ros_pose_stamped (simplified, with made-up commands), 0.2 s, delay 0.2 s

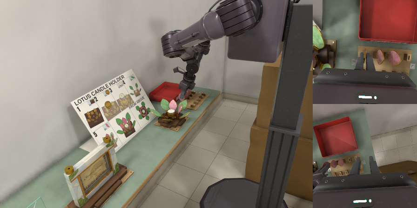R 452 -339 201, 34 -4 -94, -15 -99 -1, 24. L 448 -118 64, 34 0 -94, 0 -100 0, 6. Base. Camera -143 982 713, 51 -71 -48, -84 -54 -9
right_pose: {position: {x: 0.4522, y: -0.3394, z: 0.2011}, orientation: {x: 0.982, y: -0.074, z: 0.173, w: 0.010}}
right_gripper: {position: 0.0243}
left_pose: {position: {x: 0.4482, y: -0.1180, z: 0.0641}, orientation: {x: 0.985, y: -0.002, z: 0.173, w: 0.000}}
left_gripper: {position: 0.0062}
base: {forward: 0.0000, left: 0.0000, turn_left: 0.000}

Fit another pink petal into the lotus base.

right_pose: {position: {x: 0.4521, y: -0.3393, z: 0.2011}, orientation: {x: 0.982, y: -0.074, z: 0.173, w: 0.009}}
left_pose: {position: {x: 0.4479, y: -0.1173, z: 0.0702}, orientation: {x: 0.985, y: -0.003, z: 0.174, w: 0.001}}
left_gripper: {position: 0.0003}
